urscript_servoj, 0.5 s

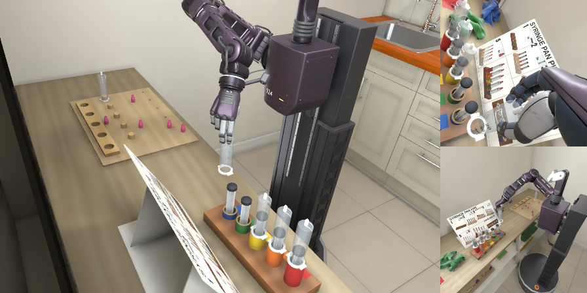R joints 124 3 -105 101 90 -50 60, 426 178 271, 0 0 -100, 72 70 0, 27, tips 13 19 104, 19 58 105, 5 59 105, -8 36 47, -18 35 43. Torso joints 630. Base. Camera 877 812 765, -46 -68 -56, -85 53 6
servoj([2.1707, 0.0501, -1.8392, 1.7545, 1.5645, -0.8680, 1.0517])
rq_move(170)
set_thumb([0.013, 0.019, 0.104])
set_index([0.019, 0.058, 0.105])
set_middle([0.005, 0.059, 0.105])
set_ring([-0.008, 0.036, 0.047])
set_little([-0.018, 0.035, 0.043])
set_torso([0.630])
set_base([0.000, 0.000, 0.0000])

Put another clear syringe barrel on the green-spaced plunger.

servoj([2.1720, 0.0583, -1.8397, 1.7624, 1.5630, -0.8663, 1.0525])
rq_move(218)
set_thumb([0.013, 0.031, 0.101])
set_index([0.019, 0.053, 0.103])
set_middle([0.005, 0.052, 0.103])
set_base([0.000, 0.098, -0.0002])
